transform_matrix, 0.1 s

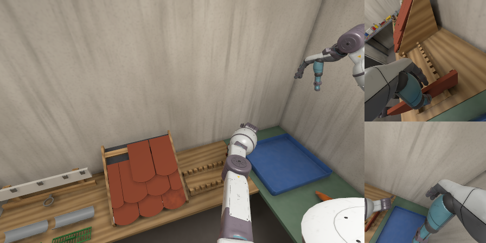R 722 -382 763, 0 0 -100, 100 0 0, 119, tips 21 -14 152, 30 130 154, 6 130 155. L 828 -131 148, 4 -23 -97, 17 -96 23, 28, tips 22 -34 153, 30 -82 155, 6 -83 154. Base. Camera -30 324 1182, 79 -7 -61, -13 -99 -5
right matrix: -0.002 1.000 0.000 0.722 1.000 0.002 -0.001 -0.382 -0.001 0.000 -1.000 0.763; gripper: 0.119; thumb: 0.021 -0.014 0.152; index: 0.030 0.130 0.154; middle: 0.006 0.130 0.155
left matrix: 0.985 0.167 0.038 0.828 0.171 -0.959 -0.228 -0.131 -0.002 0.231 -0.973 0.148; gripper: 0.028; thumb: 0.022 -0.034 0.153; index: 0.030 -0.082 0.155; middle: 0.006 -0.083 0.154
base: 0.000 0.000 0.000

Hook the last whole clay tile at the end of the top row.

right matrix: -0.002 1.000 0.000 0.721 1.000 0.002 -0.001 -0.381 -0.001 0.000 -1.000 0.764
left matrix: 0.985 0.166 0.039 0.828 0.171 -0.959 -0.228 -0.131 -0.001 0.231 -0.973 0.149; gripper: 0.026; thumb: 0.022 -0.035 0.153; index: 0.030 -0.080 0.155; middle: 0.006 -0.082 0.154
